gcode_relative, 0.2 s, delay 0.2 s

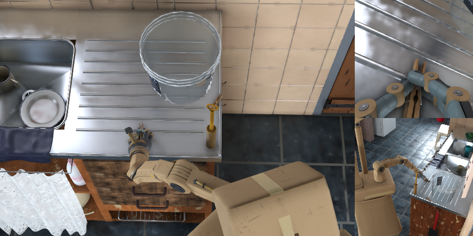R 565 16 890, 64 -52 -57, -40 -85 33, 0, tips 0 -7 121, 10 1 120, -10 12 124. Camera -147 428 2680, 34 -27 -90, -68 -73 -3

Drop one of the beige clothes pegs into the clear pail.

G91 G1 X-2.7 Y2.6 Z29.2 A0.3 B0.1 C0.0 S0.0
